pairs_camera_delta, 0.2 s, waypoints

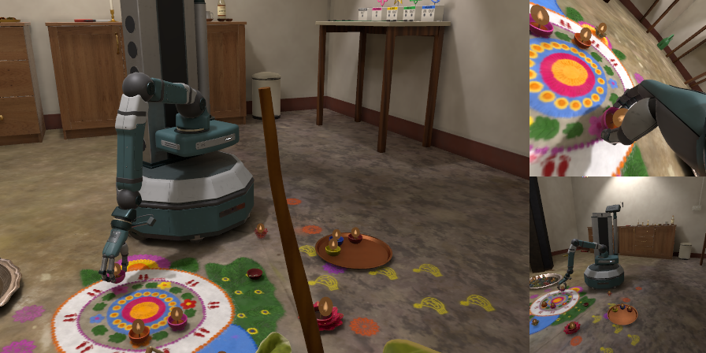R -461 305 1443, 0 94 33, -35 31 -89, 46, tips 16 16 125, 21 76 125, 4 79 125. Base. Camera 815, 0 -95 -32

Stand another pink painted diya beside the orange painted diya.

position x=-1 y=+18 z=+7 rotation rx=-0.2 ry=+0.1 rz=+0.3 grip=-15 thumb thumb_x=+0 thumb_y=+10 thumb_z=-1 index index_x=+0 index_y=-6 index_z=+0 middle middle_x=+1 middle_y=-4 middle_z=-1
